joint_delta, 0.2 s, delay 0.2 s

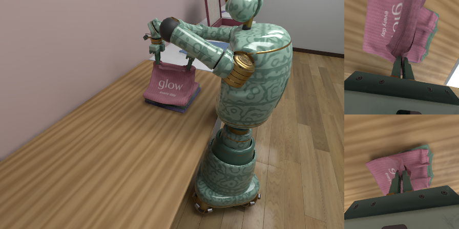R joints 94 12 -73 73 131 -139 115, 553 -72 221, 0 -9 -100, -6 -99 9, 7. L joints 122 1 -100 112 121 -87 137, 354 -71 221, 20 -7 -98, 2 -100 8, 6. Torso joints 301. Base. Camera 60 1023 725, 27 -75 -61, -94 -35 2

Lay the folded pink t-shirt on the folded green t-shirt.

R416568598570435570407499 L515401467406583435463501 B500500500
